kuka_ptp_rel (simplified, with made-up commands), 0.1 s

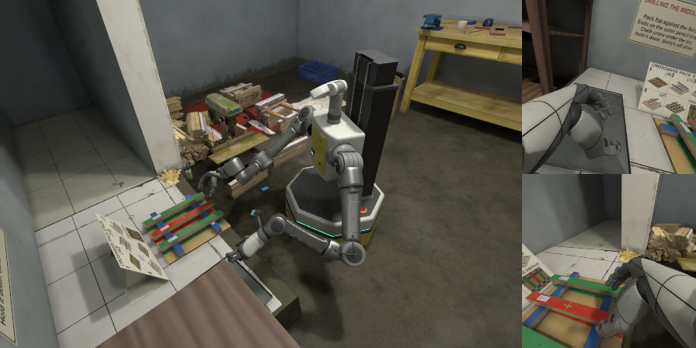R joints 48 8 -42 92 -10 -102 120, 736 -22 174, 54 30 -79, 49 -87 1, 69, tips 12 8 134, 26 93 136, 7 93 136, -11 43 71. L joints 8 47 -11 123 14 -68 104, 636 387 157, 58 -46 -67, -62 -79 0, 50, tips 13 -17 134, 25 -84 135, 7 -84 136, -11 -44 71. Torso joints 136. Base. Camera 621 1175 1159, -13 -78 -61, -98 20 -5

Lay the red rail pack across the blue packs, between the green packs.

END
